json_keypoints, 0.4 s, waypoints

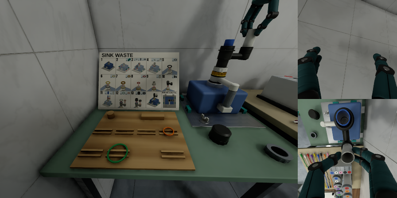R 421 -628 331, -1 -1 -100, 88 -48 0, 23, tips 0 -21 145, 12 19 146, -12 19 146. L 357 34 901, 91 40 -10, 0 -22 -97, 126, tips 0 75 145, 12 -74 147, -12 -74 147. Base. Head -27 29. Camera 186 -42 285, 78 -40 -48, -46 -89 0
{"right": {"points": [421.2, -627.3, 451.2, 401.6, -618.0, 331.2, 439.6, -638.6, 331.2], "thumb": [0.0, -21.4, 144.8], "index": [11.5, 19.0, 146.4], "middle": [-11.5, 19.0, 146.3]}, "left": {"points": [247.7, -13.7, 912.7, 356.9, 17.6, 830.1, 357.4, 50.5, 972.4], "thumb": [0.0, 75.1, 145.4], "index": [11.5, -74.1, 146.5], "middle": [-11.5, -74.1, 146.5]}, "base": [0.0, 0.0, 0.000], "head": [-0.474, 0.498]}

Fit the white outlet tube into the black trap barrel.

{"right": {"points": [421.2, -627.3, 449.2, 399.4, -616.8, 329.2, 441.8, -639.8, 329.2], "thumb": [0.0, -24.2, 145.0], "index": [11.5, 22.5, 146.5], "middle": [-11.5, 22.5, 146.3]}, "left": {"points": [248.1, -12.6, 912.3, 357.4, 18.7, 829.7, 357.9, 51.5, 972.0]}, "base": [-0.3, -0.1, 0.000]}
